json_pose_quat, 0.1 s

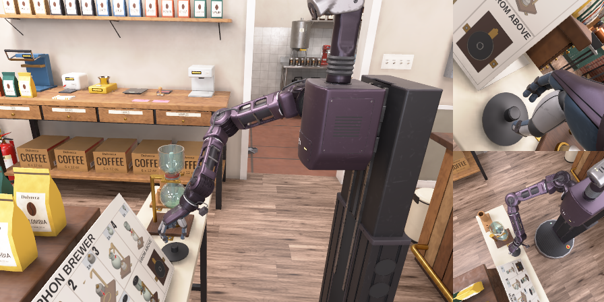R 500 -48 66, 0 0 -100, 98 18 0, 40, tips 13 13 105, 20 65 105, 6 66 105, -8 34 55, -18 33 50. Base. Camera 371 795 706, -4 -93 -37, -100 4 2
{"arm": {"position": [0.500, -0.048, 0.066], "rotation": [0.001, -0.642, -0.767, 0.002], "gripper": 0.040, "thumb": [0.013, 0.013, 0.105], "index": [0.020, 0.065, 0.105], "middle": [0.006, 0.066, 0.105], "ring": [-0.008, 0.034, 0.055], "little": [-0.018, 0.033, 0.050]}, "base": [0.000, 0.000, 0.000]}

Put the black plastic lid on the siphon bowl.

{"arm": {"position": [0.500, -0.048, 0.046], "rotation": [0.000, -0.640, -0.768, 0.000], "index": [0.020, 0.066, 0.105], "middle": [0.005, 0.066, 0.105]}}
